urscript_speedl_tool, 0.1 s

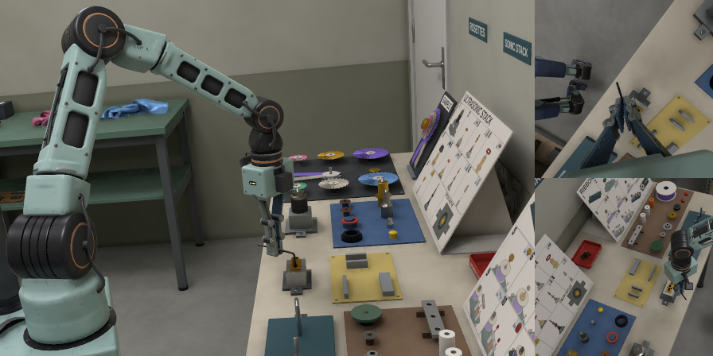R -42 574 1286, -2 100 -2, 65 3 76, 2. Base. Camera 646, -3 31 95, 100 10 0

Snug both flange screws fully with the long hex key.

speedl(in_tool([-0.015, 0.076, 0.000, 0.01, 0.02, 1.44]), a=5)
rq_move(255)
set_base([0.000, 0.000, 0.00])
